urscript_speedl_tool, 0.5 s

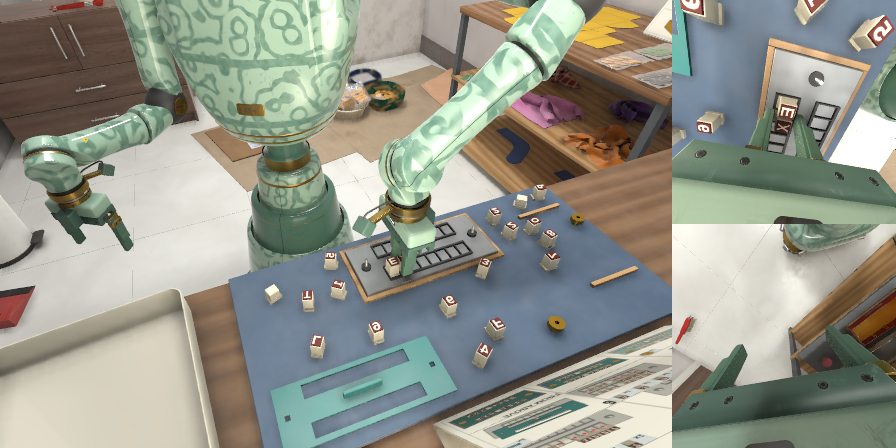R -535 583 594, 0 100 0, 98 0 -22, 110. L 91 537 467, 0 100 0, -34 0 94, 29. Base. Camera 585, -4 69 73, 100 5 0

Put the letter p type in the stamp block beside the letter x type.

speedl(in_tool([0.000, 0.000, 0.000, 0.00, 0.00, 0.00]), a=5) # right
rq_move(0) # right
speedl(in_tool([-0.005, 0.000, -0.054, 0.00, 0.00, -0.02]), a=5) # left
rq_move(188) # left
set_base([0.000, 0.000, 0.000])
